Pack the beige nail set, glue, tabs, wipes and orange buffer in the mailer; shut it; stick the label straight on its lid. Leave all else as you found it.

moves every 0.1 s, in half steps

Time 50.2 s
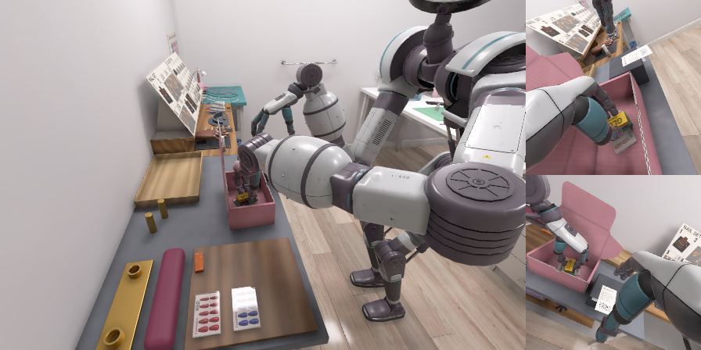C532 R510599475495599489401493485119t521486652i530630654m506630655e596642482 L485632425499600502550503413024t522465653i530422654m506421654e574561321

hold
hold
L502502501i500504499m500502500
L502504501t500497499i500502500m500501500e500494500
L502502499t500501500i500499500m500500499
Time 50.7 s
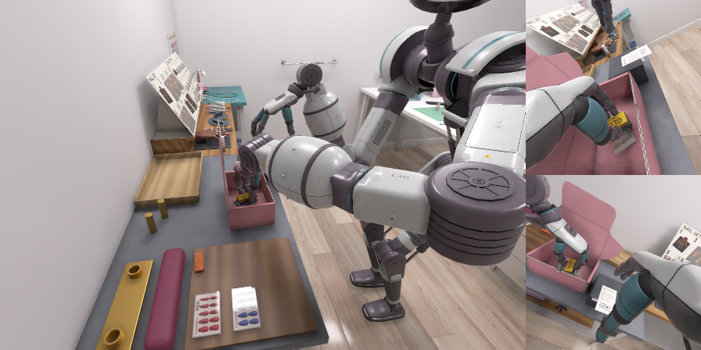C532 R510598475495599489401493485119t521486652i530630654m506630655e596642482 L485632426499600502550503413025t522466653i530421654m506421654e574561321

L502498499m500500499
L502492499t500501500m500499500
L499480498i500499500m500499500
L499464490t500502500i500497500m500497500
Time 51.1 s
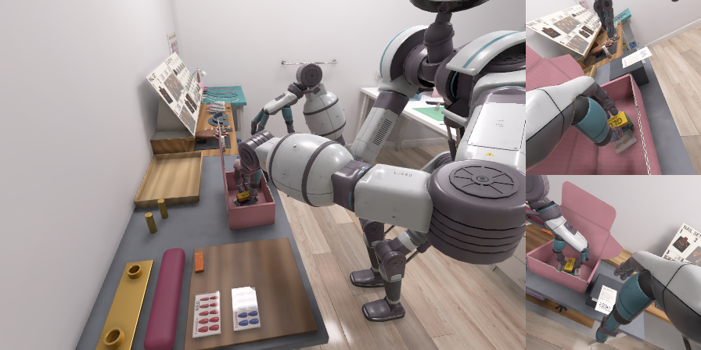C532 R510599475495599489401493485119t521486652i530630654m506630655e596642482 L485630425499600502550503413027t522468653i530420654m506420654e574560320

L502450477t500506500i500494500m500493500
L502438454t500508500i500490500m500490500
L506436434500502500500t500510500i500488501m500489501
L509450417t500510500i500488501m500489501e548472461
